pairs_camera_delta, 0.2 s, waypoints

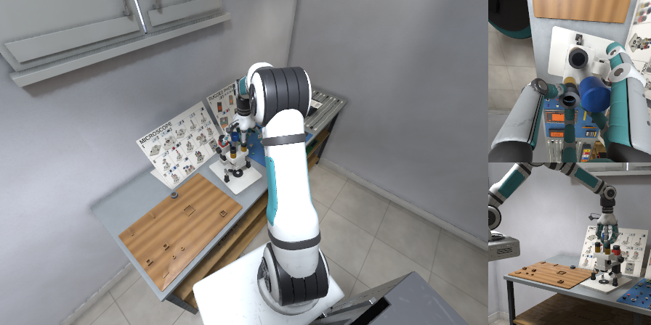R -2 -107 945, -1 66 75, 2 -75 66, 29, tips 0 -21 146, 89 -29 145, 13 18 146, -14 19 146, -90 -29 145. Base. Camera 904, 0 -66 -75

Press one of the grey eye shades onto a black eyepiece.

position x=+0 y=+3 z=+3 rotation rx=-0.6 ry=+0.5 rz=+0.1 grip=-15 thumb thumb_x=+0 thumb_y=+28 thumb_z=-19 index index_x=+0 index_y=+0 index_z=+0 middle middle_x=-15 middle_y=-23 middle_z=-17 ring ring_x=+14 ring_y=-23 ring_z=-16 little little_x=+0 little_y=+0 little_z=+0 | base forward=-1 left=+0 turn_left=+0.0
